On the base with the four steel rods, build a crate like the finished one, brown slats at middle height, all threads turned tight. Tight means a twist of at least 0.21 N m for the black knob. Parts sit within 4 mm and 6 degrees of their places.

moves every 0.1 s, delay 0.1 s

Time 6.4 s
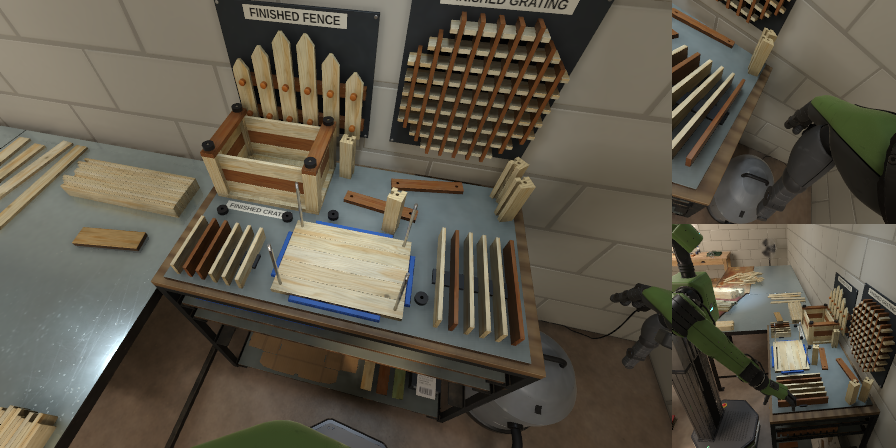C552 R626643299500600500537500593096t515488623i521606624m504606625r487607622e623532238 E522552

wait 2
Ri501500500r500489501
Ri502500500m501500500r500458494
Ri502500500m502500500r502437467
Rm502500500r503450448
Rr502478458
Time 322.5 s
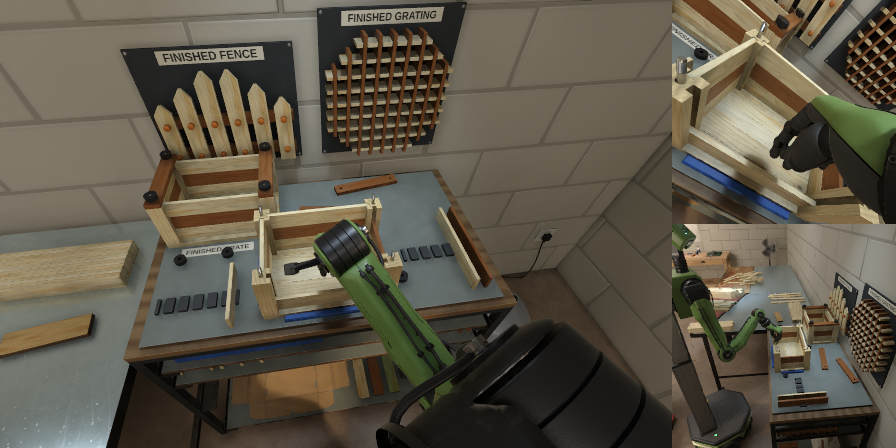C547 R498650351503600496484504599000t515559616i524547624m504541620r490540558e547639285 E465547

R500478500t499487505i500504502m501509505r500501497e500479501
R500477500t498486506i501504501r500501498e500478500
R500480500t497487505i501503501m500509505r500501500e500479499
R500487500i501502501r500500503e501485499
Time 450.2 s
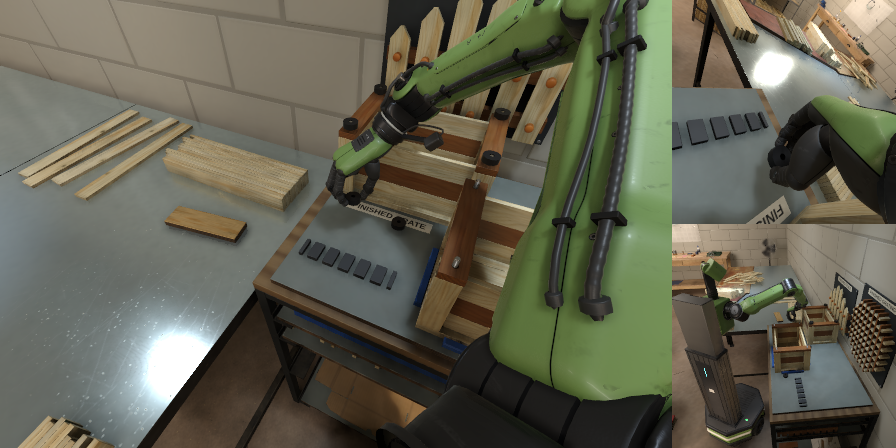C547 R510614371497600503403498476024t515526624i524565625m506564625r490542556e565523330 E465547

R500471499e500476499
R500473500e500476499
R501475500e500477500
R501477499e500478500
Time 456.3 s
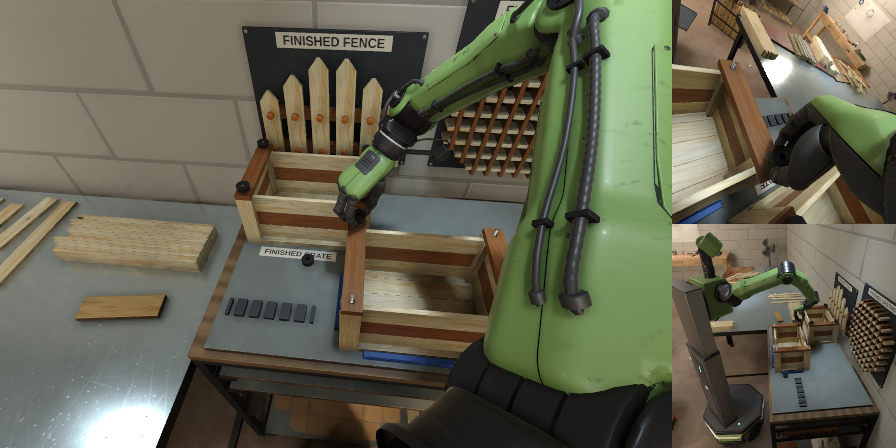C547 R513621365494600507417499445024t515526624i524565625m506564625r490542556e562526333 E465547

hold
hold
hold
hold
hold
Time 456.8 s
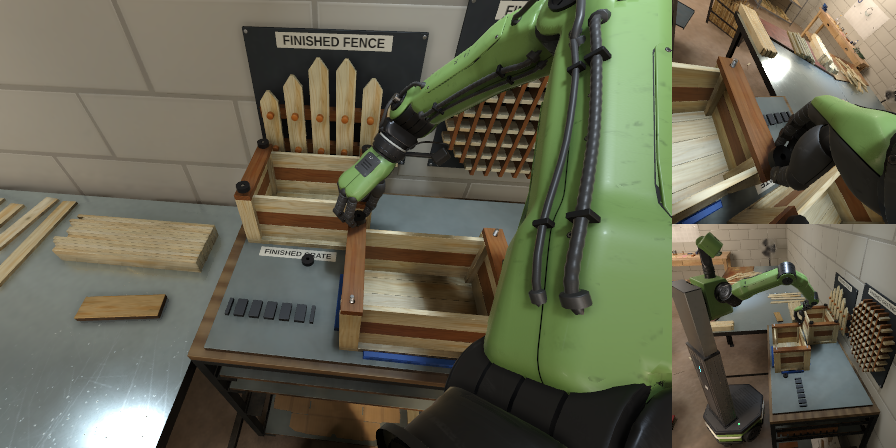C547 R513622365494600507416499445023t514526624i524565625m505564625r490543556e562526333 E465547

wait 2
R499501500500502500500
R499503500500503500500
R499504500500503500500
R500504500501502500500
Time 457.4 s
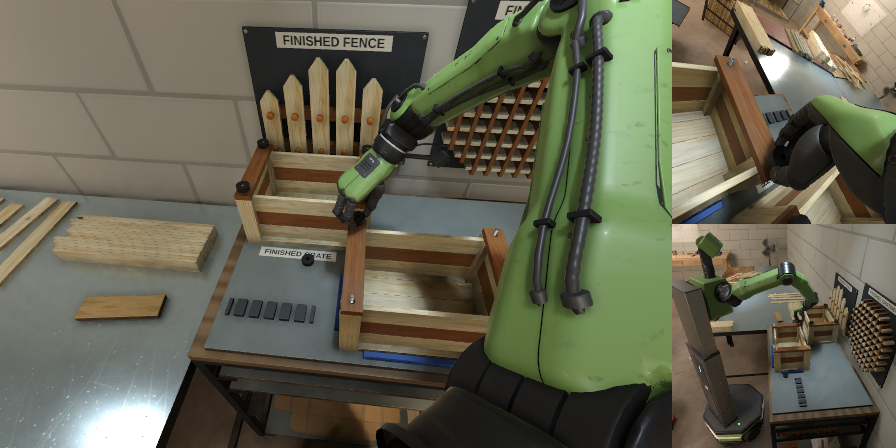C547 R513622366495600508415500448023t514526624i524565625m505564625r490543556e563526333 E465547

hold
hold
hold
R499500500498503498500
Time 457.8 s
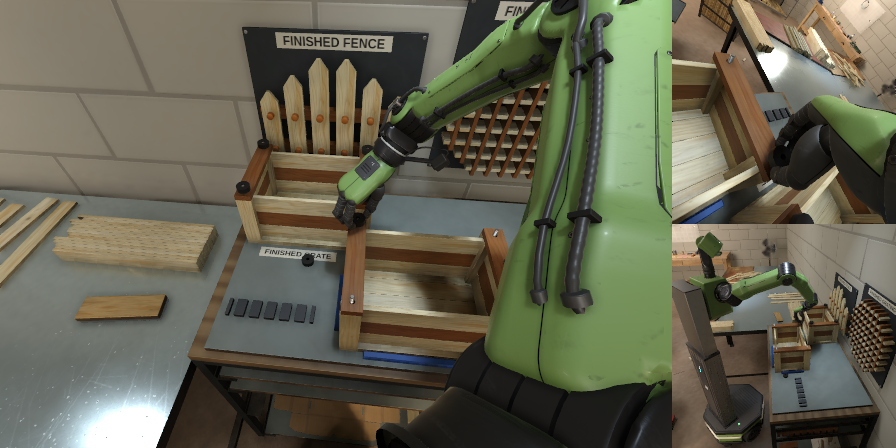C547 R513623366495599509414500449023t514527624i524565625m505564625r490543556e563527333 E465547

R499501500496507497500
R499501500496510497500
R499500500496511498500t504512497
R499500500495514499500
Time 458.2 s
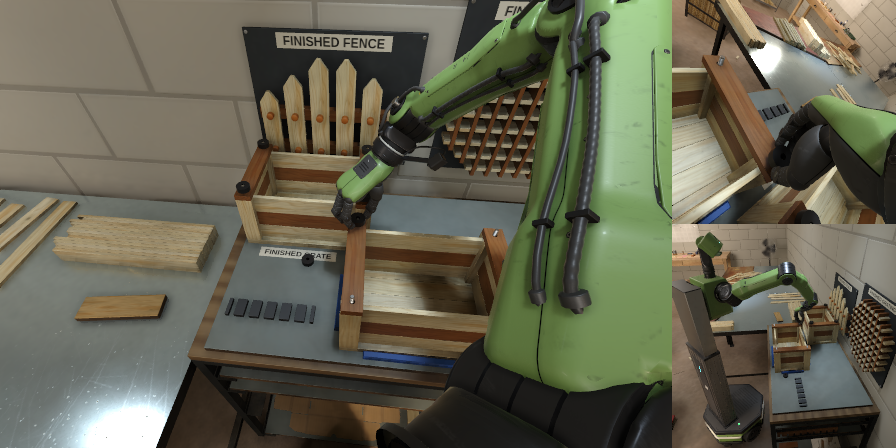C547 R513624366499600503408501460023t514526624i524565625m505564625r490543556e563526333 E465547

R499501501494516499500
R500501501493517499500
R500500501493517499500
R500500501493516500500
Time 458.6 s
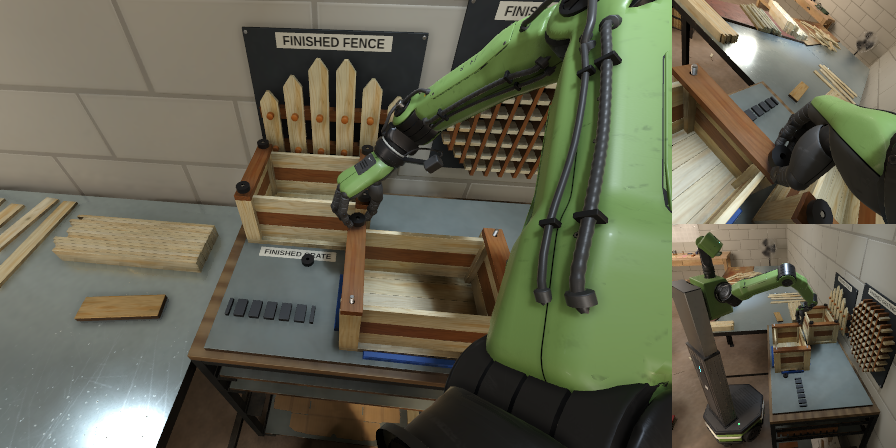C547 R513624366501600494401500483023t514526624i524565625m505564625r490543556e566527332 E465547

R500501501493516500500
R500501500493514500500
R499500500494512500500
R499500500495510500500
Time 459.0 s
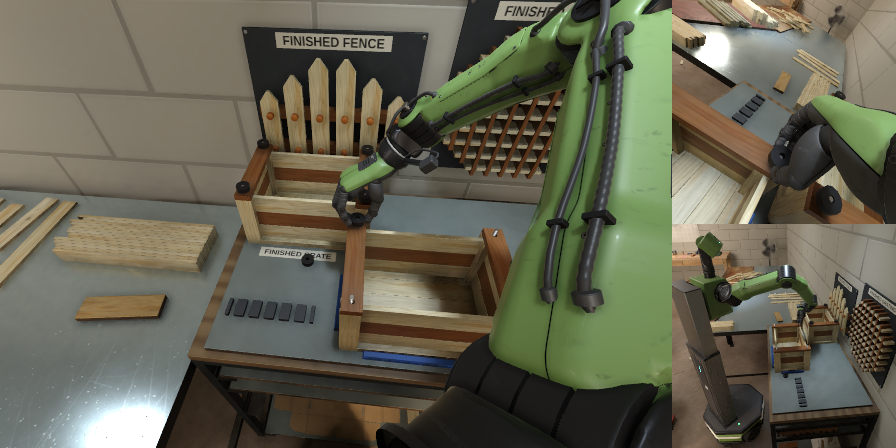C547 R513624366499599484400499504023t515526624i524565625m505564625r490543556e568529332 E465547

R500501500496508500500
hold
hold
Rt502510498i500495499m500497500
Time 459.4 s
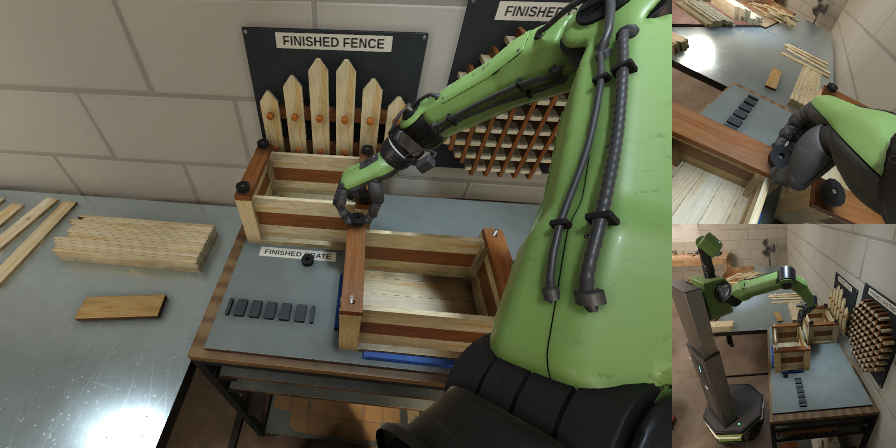C547 R513624366498598481401500512024t515526624i524566626m505564625r490543556e569529331 E465547

Rt501503500i500498500m500499500
Rt500499500i500501500m500501500
Rt500498500i499502500m500502500
Rt500497500i500504500m500504500
Rt500496500i500505500m500504500
Rt501491500i500510500m500511500r500498504
Rt501493500m501510500r500499505
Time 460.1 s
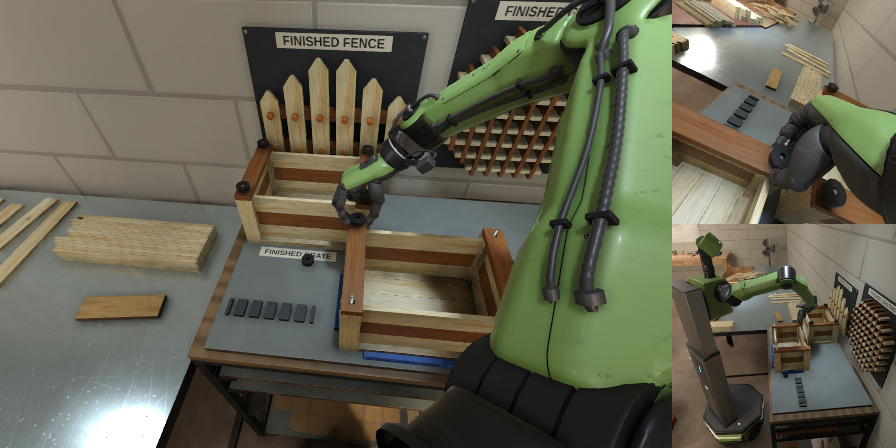C547 R513624366498598481401500511033t514522624i524570626m505569625r490543556e569529331 E465547

Rr500499505
Rt500499500r500499506
hold
Rr500499504
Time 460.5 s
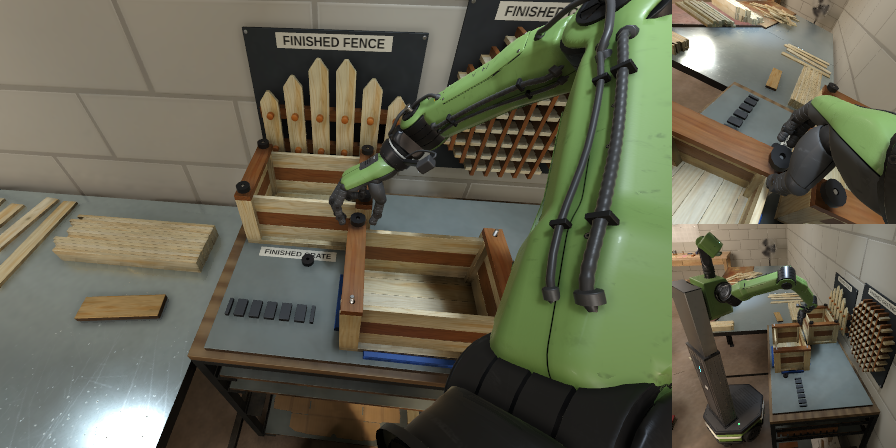C547 R513624366498598481401500511047t515516624i524577626m506577625r490541562e569529331 E465547

R499498500
R499493500498500501500
R500488500497499502500
R502487502499496501500
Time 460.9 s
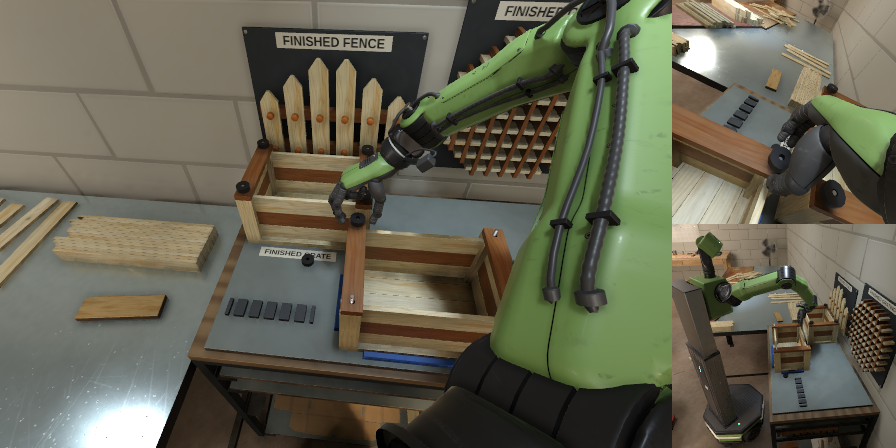C547 R513622366497598479401499511047t515516624i524578626m506578625r490540566e570529331 E465547

R504490505500494500500
R505494507502491498500
R506497509504488497500
R507498511506486497500
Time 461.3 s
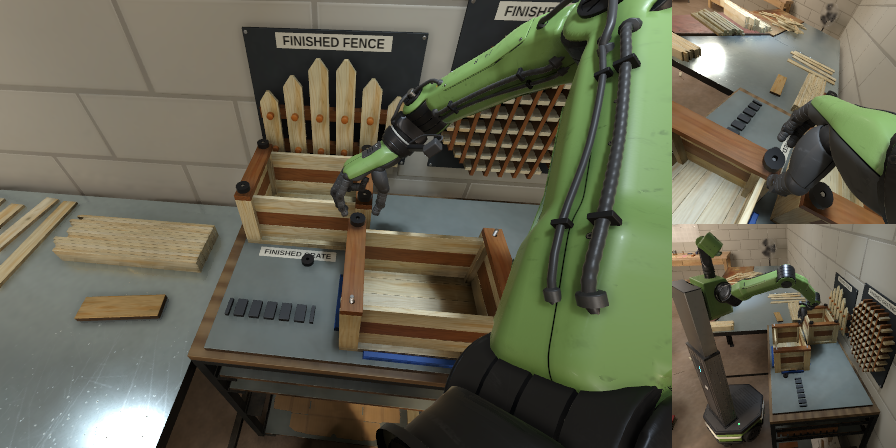C547 R515618368500598481400500500047t515516624i524578626m506578625r490540566e566527332 E465547

R507497511506485497500
R506496511505484496500
R505496511505483496500
R503496510504485497500
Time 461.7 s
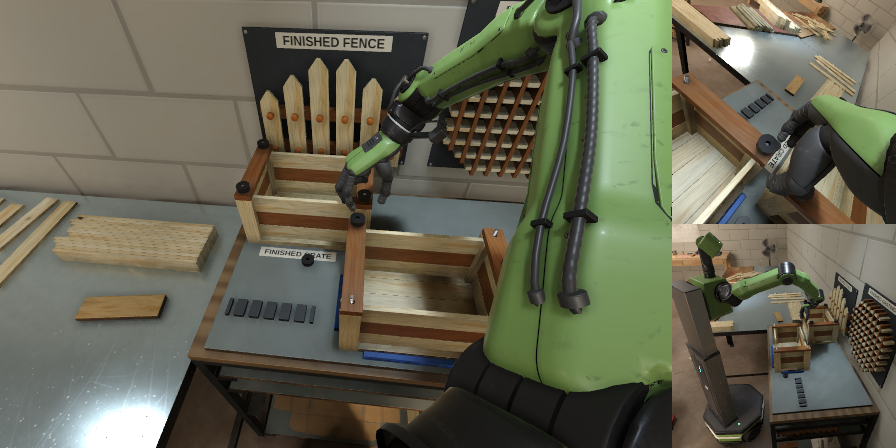C547 R518617373508599490403506478047t515516624i524578626m506578625r490540566e559526334 E465547

R502496508503488498500
R502496507503490499500
R501497505502492499500
R500498503501495499500
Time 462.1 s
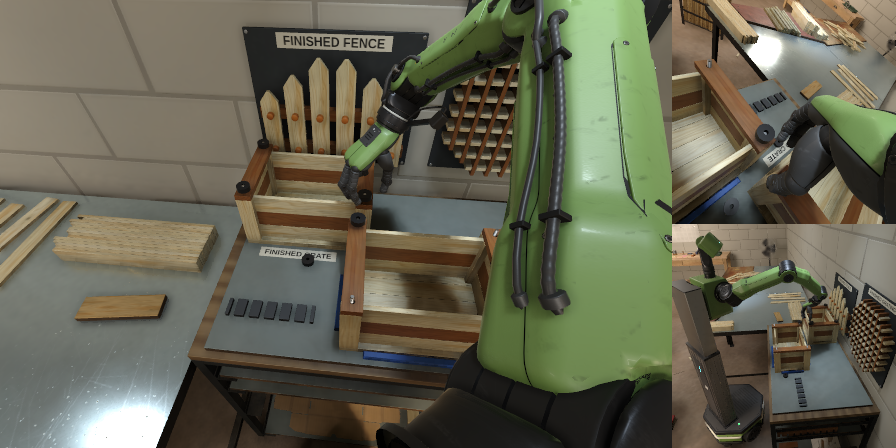C547 R519615377512599496408509461047t515516624i524578626m506578625r490540566e554526336 E465547

hold
hold
hold
Ri500501500
